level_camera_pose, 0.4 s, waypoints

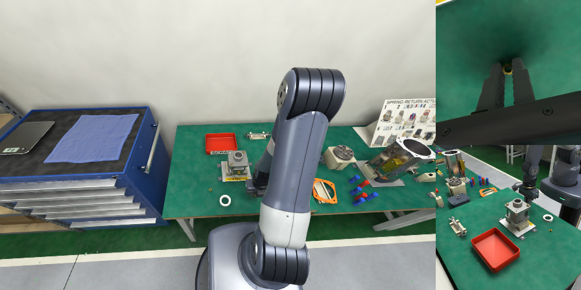R 175 733 307, 0 100 0, 100 0 6, 12. Base. Head -3 50. Camera 753, 0 77 64, 100 0 0
R544683327500600500600500506012 B500500500 E500500

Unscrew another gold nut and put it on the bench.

R544685327500600500600500506009
